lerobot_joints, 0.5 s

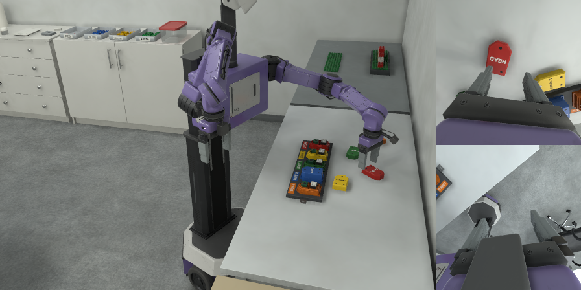R joints 162 -17 -49 111 50 -84 -31, 372 -445 1069, 0 0 -100, 0 -100 0, 94. L joints 80 21 101 58 42 111 -10, 633 147 844, -1 0 -100, -18 -98 1, 66. Torso joints 682. Base. Camera 1239 -1333 1778, -61 63 -48, 74 67 -5
{"right_j1.pos": 161.8, "right_j2.pos": -16.7, "right_j3.pos": -49.2, "right_j4.pos": 111.1, "right_j5.pos": 50.4, "right_j6.pos": -84.3, "right_j7.pos": -31.3, "right_grip.pos": 100, "left_j1.pos": 79.8, "left_j2.pos": 20.6, "left_j3.pos": 100.8, "left_j4.pos": 57.6, "left_j5.pos": 42.5, "left_j6.pos": 111.4, "left_j7.pos": -10.4, "left_grip.pos": 70, "t1.pos": 681.8, "forward.pos": 0.0, "left.pos": 0.0, "turn_left.pos": 0.0}

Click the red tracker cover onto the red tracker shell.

{"right_j1.pos": 161.8, "right_j2.pos": -16.7, "right_j3.pos": -49.2, "right_j4.pos": 111.0, "right_j5.pos": 50.4, "right_j6.pos": -84.3, "right_j7.pos": -31.3, "right_grip.pos": 100, "left_j1.pos": 79.0, "left_j2.pos": 18.8, "left_j3.pos": 100.1, "left_j4.pos": 49.4, "left_j5.pos": 43.8, "left_j6.pos": 106.9, "left_j7.pos": -19.5, "left_grip.pos": 70, "t1.pos": 681.8, "forward.pos": -0.2, "left.pos": 0.0, "turn_left.pos": 0.0}
